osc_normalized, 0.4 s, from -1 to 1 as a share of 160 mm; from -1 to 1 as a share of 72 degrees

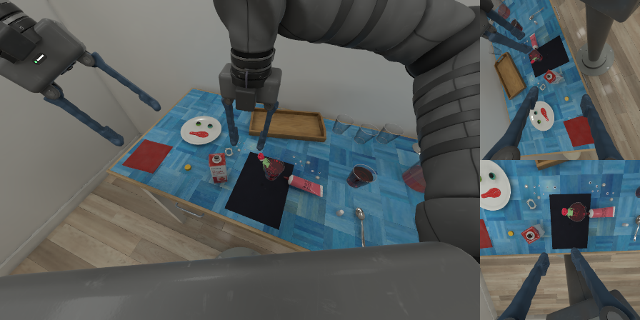R 358 -42 281, -1 -1 -100, -30 -95 1, 48. L 372 199 341, 1 -45 -89, -52 76 -39, 92. Camera 93 -5 567, 58 -4 -81, -7 -100 0

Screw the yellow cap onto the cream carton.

[0.267, 0.538, -0.313, 0.000, 0.001, -0.062, 0.23, 0.129, 0.482, -0.174, -0.236, 0.210, 0.289, -0.48]
